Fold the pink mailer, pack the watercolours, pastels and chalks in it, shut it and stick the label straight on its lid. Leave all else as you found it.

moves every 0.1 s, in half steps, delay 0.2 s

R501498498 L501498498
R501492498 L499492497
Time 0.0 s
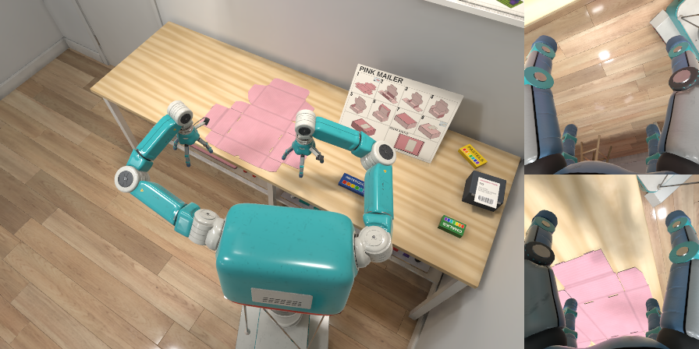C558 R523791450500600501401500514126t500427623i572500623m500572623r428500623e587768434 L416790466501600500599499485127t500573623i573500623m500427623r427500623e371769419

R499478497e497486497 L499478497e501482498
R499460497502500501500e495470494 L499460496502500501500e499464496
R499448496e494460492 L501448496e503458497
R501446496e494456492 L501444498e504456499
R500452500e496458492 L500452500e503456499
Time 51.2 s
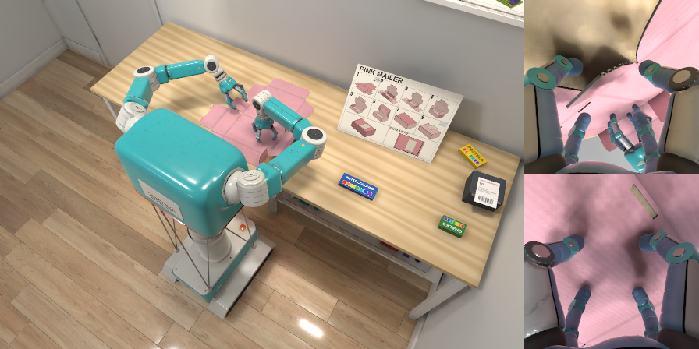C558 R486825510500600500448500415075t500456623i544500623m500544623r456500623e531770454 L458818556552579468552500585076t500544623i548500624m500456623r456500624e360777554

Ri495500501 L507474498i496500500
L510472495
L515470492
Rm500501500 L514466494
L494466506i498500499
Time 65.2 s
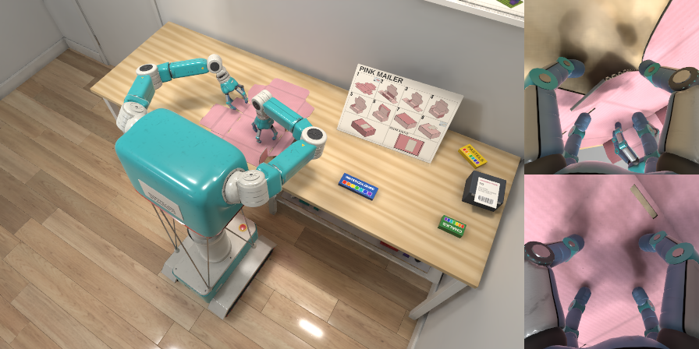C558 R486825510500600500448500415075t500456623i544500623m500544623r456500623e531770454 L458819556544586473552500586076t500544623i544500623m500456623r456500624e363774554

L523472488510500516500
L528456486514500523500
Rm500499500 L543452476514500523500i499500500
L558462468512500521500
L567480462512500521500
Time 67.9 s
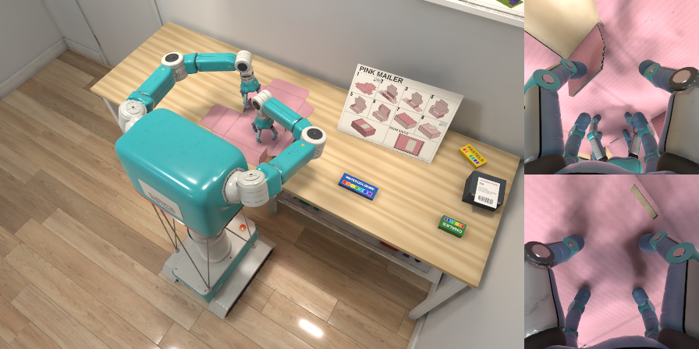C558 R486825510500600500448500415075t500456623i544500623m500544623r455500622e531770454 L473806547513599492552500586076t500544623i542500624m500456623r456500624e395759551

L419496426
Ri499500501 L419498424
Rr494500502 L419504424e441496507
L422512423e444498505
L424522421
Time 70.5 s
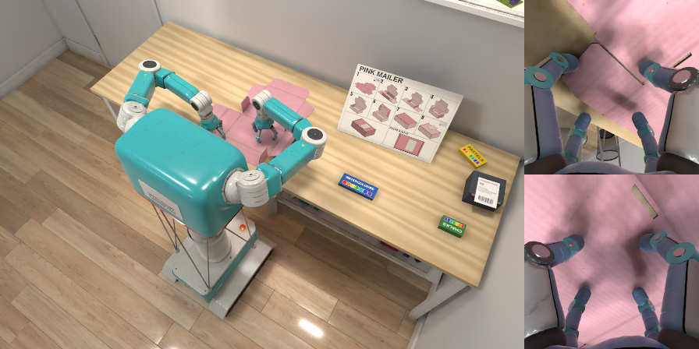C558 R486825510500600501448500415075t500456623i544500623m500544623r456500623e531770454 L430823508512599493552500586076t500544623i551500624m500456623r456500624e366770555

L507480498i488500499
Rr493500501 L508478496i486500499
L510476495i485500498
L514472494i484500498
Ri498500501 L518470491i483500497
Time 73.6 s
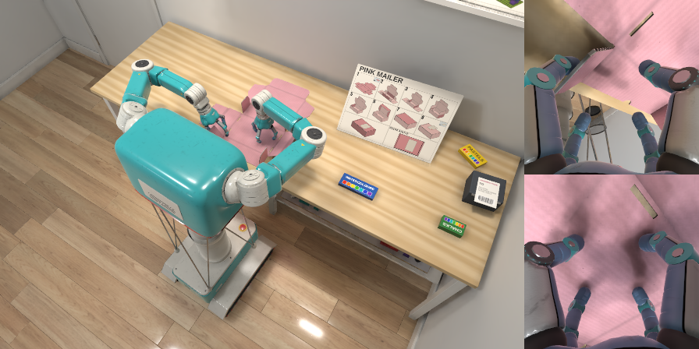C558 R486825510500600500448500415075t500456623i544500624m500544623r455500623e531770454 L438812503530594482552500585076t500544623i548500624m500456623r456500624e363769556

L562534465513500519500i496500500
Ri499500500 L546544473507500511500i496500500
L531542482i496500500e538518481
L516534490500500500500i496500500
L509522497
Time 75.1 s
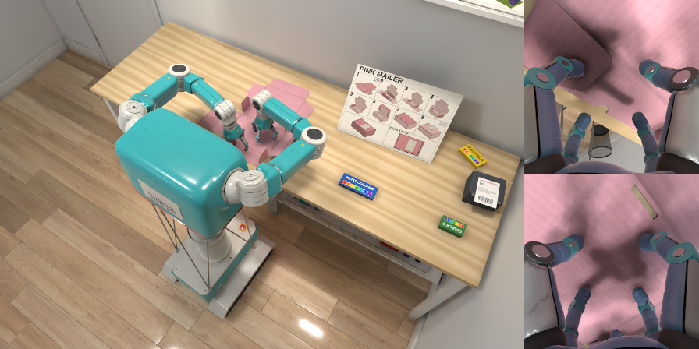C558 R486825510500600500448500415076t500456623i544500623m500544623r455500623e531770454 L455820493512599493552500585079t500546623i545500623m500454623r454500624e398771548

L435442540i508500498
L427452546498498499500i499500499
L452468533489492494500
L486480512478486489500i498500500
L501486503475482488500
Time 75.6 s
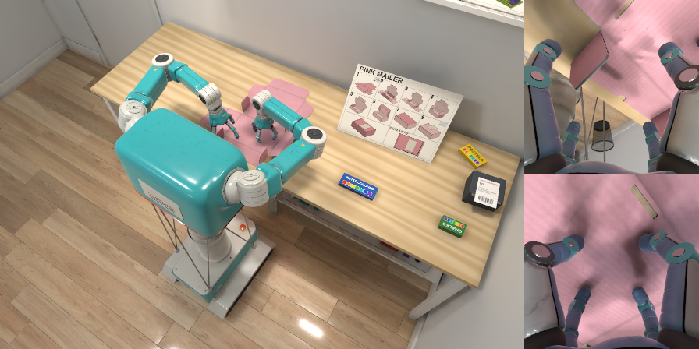C558 R486825510500600500448500415076t500456623i544500623m500544623r455500623e531770454 L441806501514599492552500586118t500566623i568500623m500435623r434500623e381762555

Ri499500501 L504486501475480486500
Rr495500501 L504486501475480486500
L501488503473480485500
L502488501473480485500
L502486501475480486500
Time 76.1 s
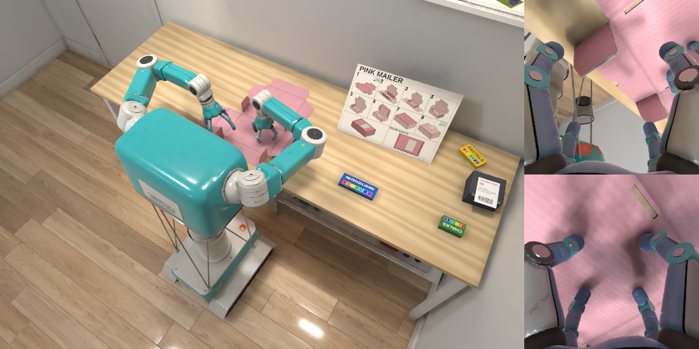C558 R486825510500600500448500415076t500456623i544500623m500544623r455500623e531770454 L440801502530591473537515592119t500566623i566500623m500435623r434500623e362766556

L502486501475480486500
L502488501474480483500
L502488501474482483500
L502486501475482486500
L502486501475480486500
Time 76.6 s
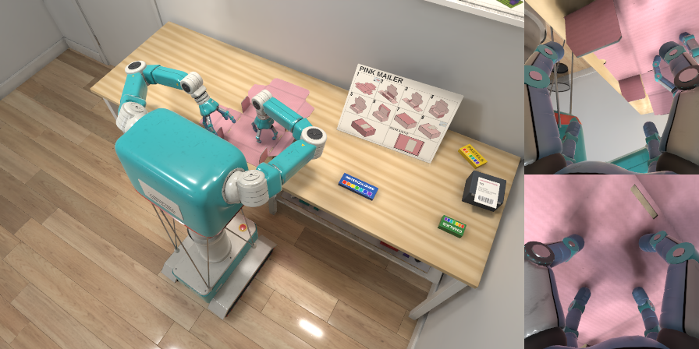C558 R486825510500600500448500415076t500456623i544500623m500544623r455500623e531770454 L440798502547579461524532592119t500566623i566500623m500435623r434500623e352771554

Rr495500502 L503488499475480486500e457514484
L502488501475480486500
L504488501473480485500
Rm500501500 L502488501474480483500
Rr495500501 L503494499478482484500
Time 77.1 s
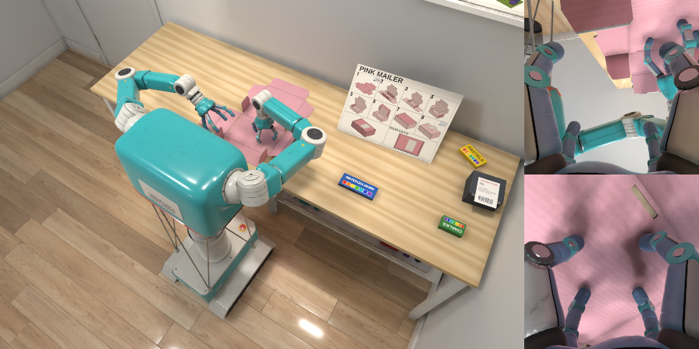C558 R486825510500600500448500415076t500456623i544500623m500544623r455500623e531770454 L441794501566559454512552584119t500566623i566500623m500435623r434500623e338777548

L503524499486490491500
L502556501
L500568500
L498562499
L499552502
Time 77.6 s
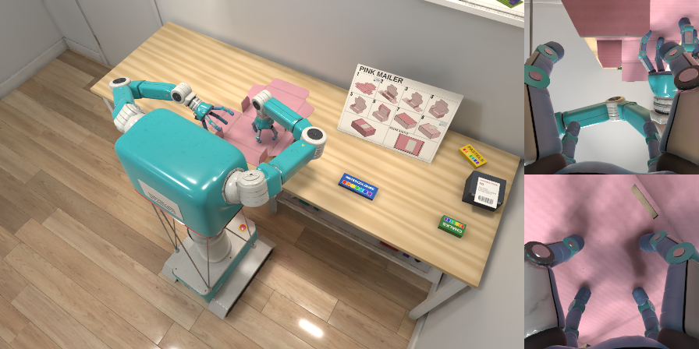C558 R486825510500600501448500415076t500456623i544500623m500544623r456500623e531770454 L442801501575547454509563578119t500566623i566500623m500434623r434500623e332786542

L501542503
L505524510
L510504516
L511490518
L510482516
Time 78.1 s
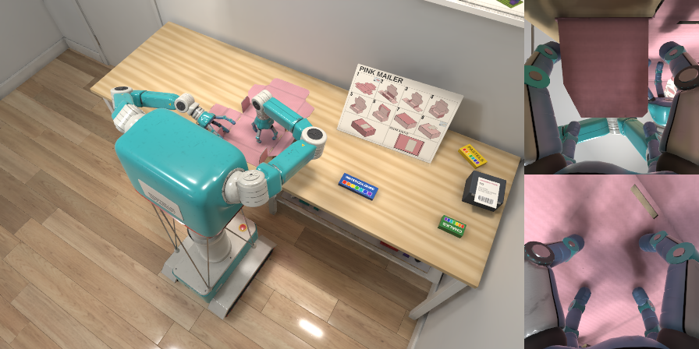C558 R486825510500600501448500415076t500456623i544500623m500544623r456500623e531770454 L443812502575547454509562578119t500566623i566500623m500434623r434500623e331790540

L509480518499500497500
L508478519497500495500i495500502
L509476524497500491500i493500502
L510474526494500486500i491500503
R499522496 L509474530493500483500i490500503
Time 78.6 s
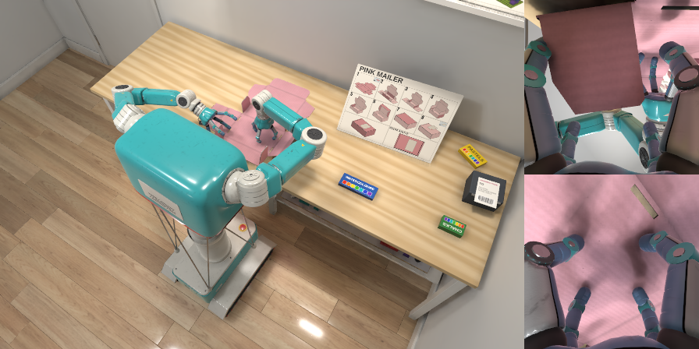C558 R486825511500600501447501415076t500456623i544500623m500544623r455500623e531770454 L444808505576545453510564576119t500566623i572500621m500434623r434500623e332789541

L512474533493500481500i488500503
Ri499500501 L515478538492500481500i487500504
Rr497500501 L516482541490500478500i487500504
L517486545489500475500i488500503
L518492548489500475500i489500503
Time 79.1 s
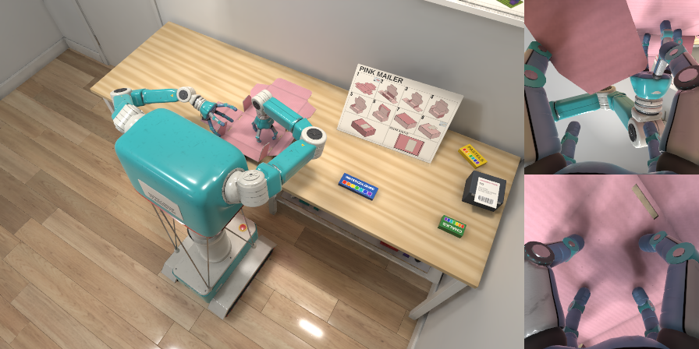C558 R486825511500600501447501415075t500456623i544500623m500544623r454500623e531770454 L447801512581528449520569570119t500566623i569500622m500434623r434500623e331795537

L518500550490498474500
Rr498500501 L519508546491498476500i497500501
L519514540497500484500i502500500
Rr499500501 L518514531i508500499
Rr499500500 L511512518i512500498
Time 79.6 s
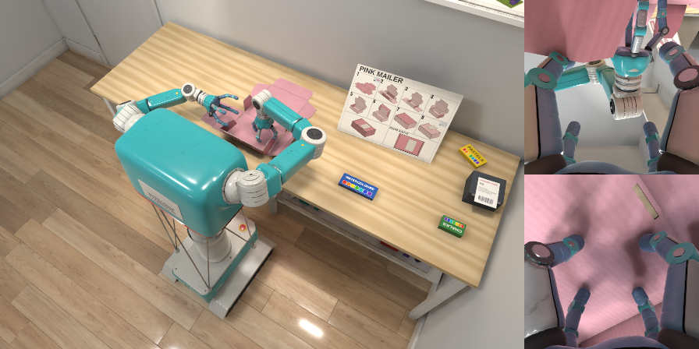C558 R486825511500600501447501415075t500456623i544500623m500544623r454500623e531770454 L451799523585505447533572560118t500566623i553500626m500434623r434500623e337806531

Rm500502501 L505508506503498497500i515500497
Ri500500501 Li518500495
Rr500500501 L500506500503500499500i521500494
Li523500493
Rr501500501 Li525500493
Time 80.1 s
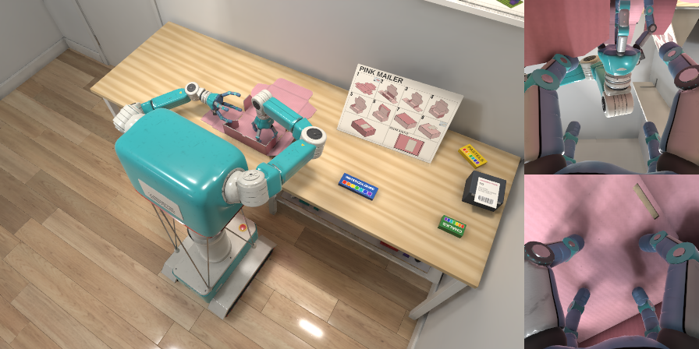C558 R486825511500600501447501415075t500456623i544500623m500544623r454500623e531770454 L453800526585503448535571561118t500566623i552500626m500434623r434500623e339807531

R500514494 Li526500492
R500476494 Li528500490
R500430494m500503501r502500501 Li529500489
R498394499m500501500 Li531500488
R495392496i500500499m500499500r501500500 Li532500487
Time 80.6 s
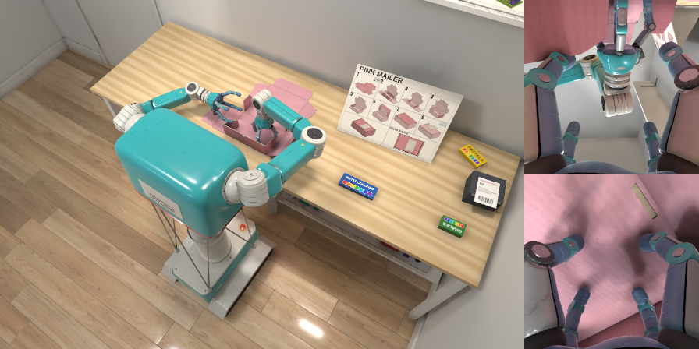C558 R486821510500600500447500415076t500456623i544500624m500545624r455500624e532767454 L453799527585502448535572560118t500566623i556500626m500434623r434500623e339807531

R483414480m500498499 Li532500486
R466438462r500500499 Li533500486
R454476448497500501500 Li534500485
R454510446 Li535500484
R471548466497500501500 Li535500483
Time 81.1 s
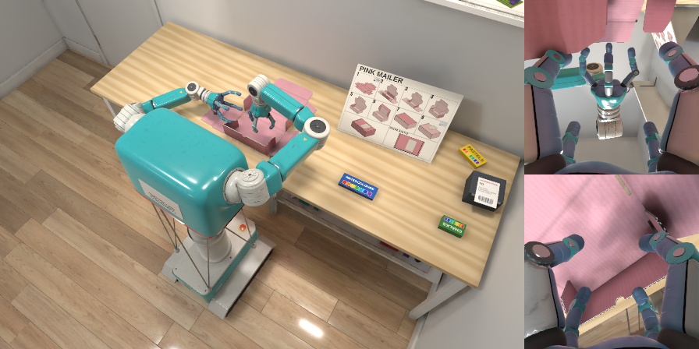C558 R482801506500600500448500415075t500456623i544500623m500544623r456500624e533758455 L453799527585502448535572560119t500566623i559500625m500434623r434500623e339807531

R489572488 Li536500482
R498580499 Li536500481
R501576504 Li537500481
R503562505 L494516498i538500480
R505546506 Li538500479
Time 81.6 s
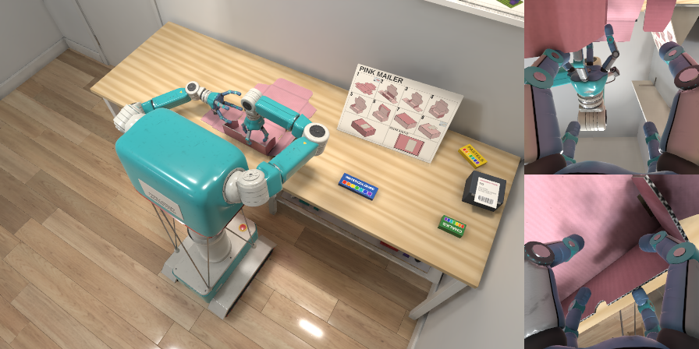C558 R476814498499600499448498415075t500456623i544500623m500544623r456500623e533766454 L454798527585502448535572560119t500566623i561500625m500434623r434500623e339807531

R503536505 Li538500479
R499530502 Li538500478
R498520499 L497510497
L499502496i538500477
Ri499500501r499500501 L503484499
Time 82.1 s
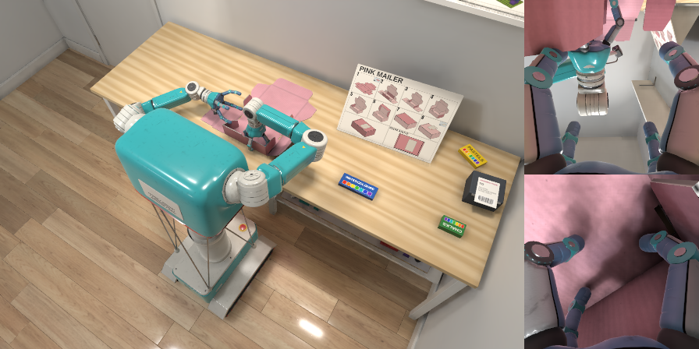C558 R476825500499600500448500415075t500456623i545500622m500544623r456500622e532772453 L454798527586502448535572560119t500566623i563500624m500434623r434500623e340807531

L505472506506502502500
R501520498i499500502r499500502 L517476524511502512500i522500485
Ri498500502 L531486541515500519500i505500496
R501520498r498500502 L537490549517500524500i483500509
Rm500499501 L537492548517500526500i476500512
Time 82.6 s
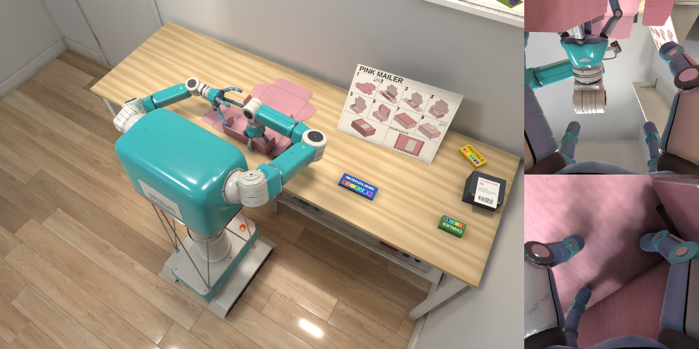C558 R476825500500600501448500415076t500456623i546500622m500545623r457500622e532772453 L456793528585507448532571562119t500566623i591500611m500434623r434500623e341802536

L537492549517500526500i478500510
Rt500499501i497500502r497500502 L537492549515500526500
Rm500498500 L537492549515500526500
L535498543516500524500i497500501
Rr496500502 L521528528510500516500
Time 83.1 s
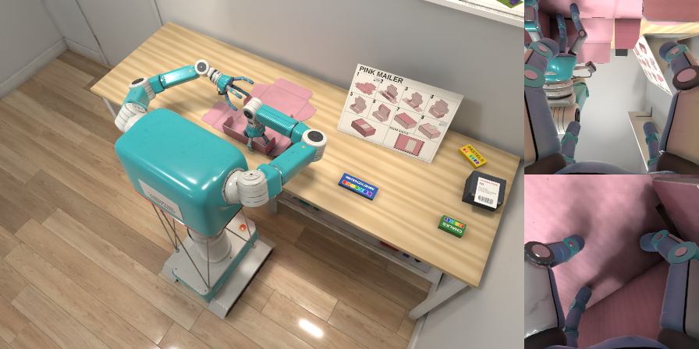C558 R476825500500600500448500415076t500456623i546500623m500545624r457500623e532772453 L466792541580534451516567573119t500566623i569500622m500434623r434500623e353786549

Rt500499500i497500502 L507558511
Ri496500502 L500568500
Rr495500502 L500562500
Ri496500501r495500501 L501554498
Ri496500501r495500501 L497548495
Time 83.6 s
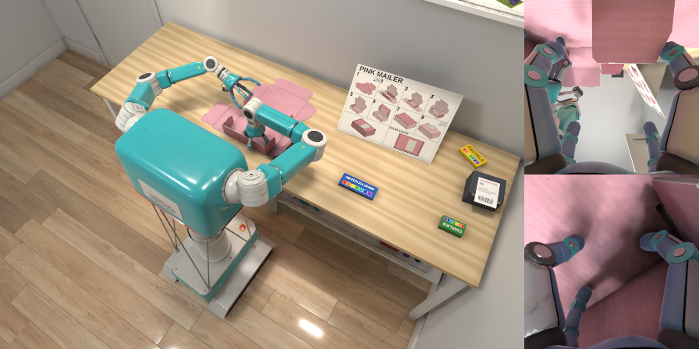C558 R476825500500600500448500415076t500455624i545500623m500544623r457500623e532772453 L470802547575547453509563577119t500566623i566500623m500434623r434500623e361784551

Rr494500501 L493532483t500497501
Rt500501500 L488508477t500495501
L487496475t500493502
Ri495500501 L488488477t500490503
L490484480t500489503
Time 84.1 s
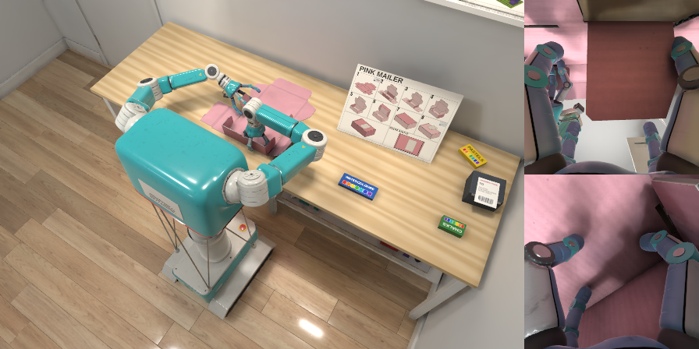C558 R476825500500600500449500414075t500456623i545500623m500544623r456500623e532772453 L469811546576547455510561579125t500573621i566500623m500434623r434500623e359788549

Rt500500499r495500501 L489480482492500498500t500488503
Rm500498499 L486478479490500493500t500488503
L482476477487498489500t500488503
Rt500499500i496500501 L479476474485500487500t500488503e470528482
L477476472484500484500t500489503e471532478
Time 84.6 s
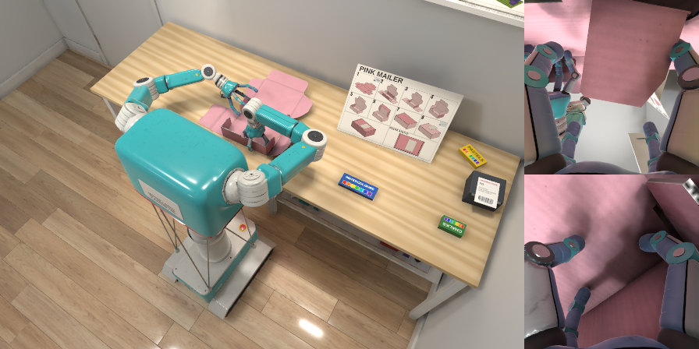C558 R476825499499600500449499414074t500456623i544500623m500544623r454500623e532772453 L466806542578542453512562577121t500569622i566500623m500434623r434500623e354789548

Rm500500501 L477476472477500486500t500490503
Rr498500502 L476478471470500488500
L474484469466498489500
Rr499500502 L473488466463498490500t500496500
Ri498500501 L472496468464498488500t500500499
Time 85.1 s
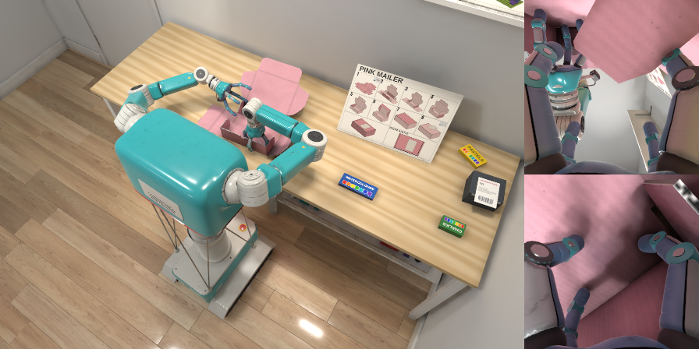C558 R476825499499600499449499414075t500456623i544500623m500544623r453500623e532772453 L462799538582526449520570568114t500561625i566500623m500434623r434500623e348794544

Rr500500501 L476502471470498488500t500504499
L478508470479498493500t500507499
L482514471490500497500t500510498
Ri498500502 L486516479504504495500t500512498
Rr501500501 L490514486514506490500t500513497
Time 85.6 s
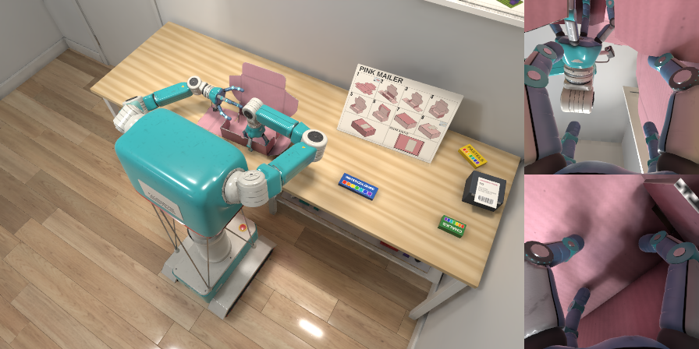C558 R476825499499600500449499414076t500456623i544500623m500545623r454500623e532772452 L455797530585505447527581551108t500555625i566500623m500434623r434500623e341803536

L495514490516500488500t500515497
L498516493516494490500t500515496i501500500
L499516496510496495500t500514496i505500499
R504518501r502500502 Lt500514495i509500498
R504498499m500501500 Li511500497
